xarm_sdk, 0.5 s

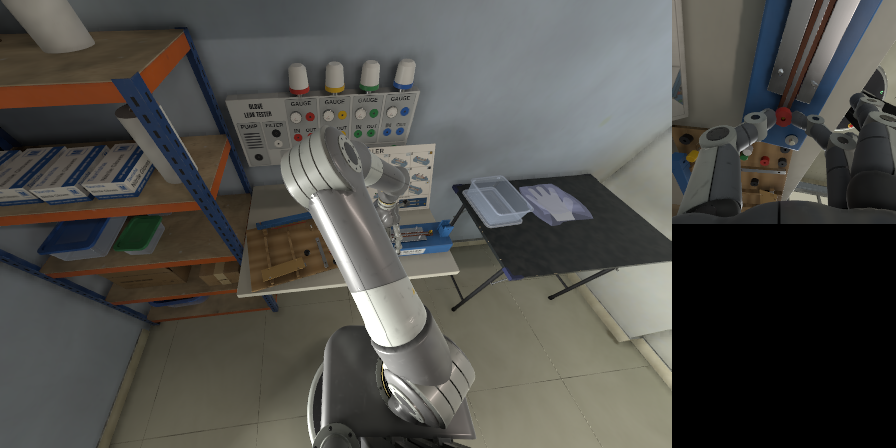R 547 -3 939, 0 -1 -100, -92 -40 1, 17, tips 0 -22 175, 30 94 176, 0 18 177, -30 101 174. Base. Camera 16 158 1683, 61 1 -79, 2 -100 0
arm.set_servo_cartesian([547.2, -3.3, 939.2, 179.7, -0.2, -66.7])
arm.set_gripper_position(93)
arm.move_thumb(0.0, -22.0, 174.7)
arm.move_index(30.3, 94.3, 176.3)
arm.move_middle(0.0, 17.9, 176.6)
arm.move_ring(-30.3, 101.3, 173.6)
base.move(0.0, 0.0, 0.0)

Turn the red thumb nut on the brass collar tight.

arm.set_servo_cartesian([546.4, -3.6, 940.0, 179.7, -0.1, -67.7])
arm.set_gripper_position(138)
arm.move_thumb(0.0, -26.7, 175.3)
arm.move_index(30.3, 94.9, 176.4)
arm.move_middle(0.0, 22.5, 177.3)
arm.move_ring(-30.3, 103.3, 172.1)
